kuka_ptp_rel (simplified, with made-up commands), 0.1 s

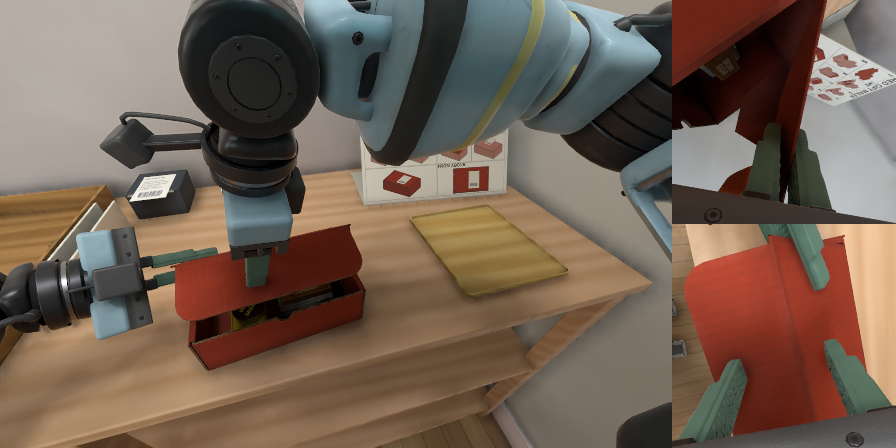R joints 144 18 -87 106 100 -82 -6, 454 21 1042, 25 19 -95, 96 7 26, 63. L joints 116 62 -89 126 -84 15 -62, 498 87 997, 38 -88 -28, 66 5 75, 8. Torso joints 347. Base. Head -14 39. Camera 216 -21 1259, 75 -19 -63, -25 -97 0

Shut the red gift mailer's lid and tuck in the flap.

R: PTP_REL {A1 -0.88, A2 -0.17, A3 -0.51, A4 -1.17, A5 -0.85, A6 0.38, A7 -1.09}
R: GRIP(63.6)
L: GRIP(4.3)
